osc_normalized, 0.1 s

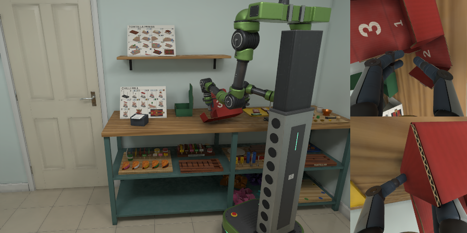R 486 -126 980, 39 16 -91, 8 98 20, 4, tips 0 -11 141, 12 10 144, -12 10 144. L 516 130 1027, 38 -53 -76, -61 48 -63, 19, tips 0 19 145, 12 -17 147, -12 -18 147. Base. Camera -1032 1237 1542, 85 -43 -30, -45 -89 -1

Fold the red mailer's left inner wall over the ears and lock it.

[0.014, -0.008, -0.005, 0.074, 0.054, 0.024, 1.00, 0.000, 0.000, 0.000, 0.000, 0.000, 0.000, 0.000, 0.000, 0.000, 0.032, 0.101, -0.032, -0.023, -0.030, -0.196, 0.69, 0.000, 0.000, 0.000, 0.000, 0.000, 0.000, 0.000, 0.000, 0.000, 0.000, 0.000, 0.000]
